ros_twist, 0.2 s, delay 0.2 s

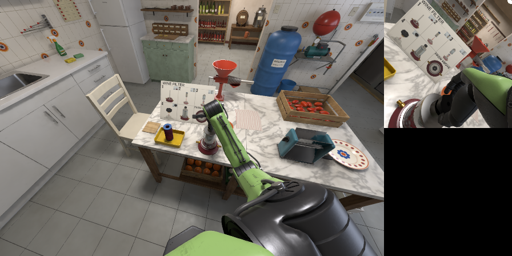R 551 -369 1021, -7 -14 -99, 85 -52 1, 43, tips 14 17 125, 24 76 126, 6 74 124, -10 42 56. Base. Camera 123 -34 1566, 61 -30 -74, -44 -90 0

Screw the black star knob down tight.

twist: {linear: {x: -0.004, y: 0.009, z: -0.004}, angular: {x: -0.90, y: 0.04, z: 1.24}}
gripper: {position: 0.036}
thumb: {thumb_x: 0.003, thumb_y: 0.008, thumb_z: -0.003}
index: {index_x: 0.000, index_y: 0.000, index_z: 0.000}
middle: {middle_x: 0.000, middle_y: 0.000, middle_z: 0.000}
ring: {ring_x: 0.000, ring_y: 0.000, ring_z: 0.000}
cmd_vel: {linear: {x: 0.000, y: 0.000}, angular: {z: 0.00}}
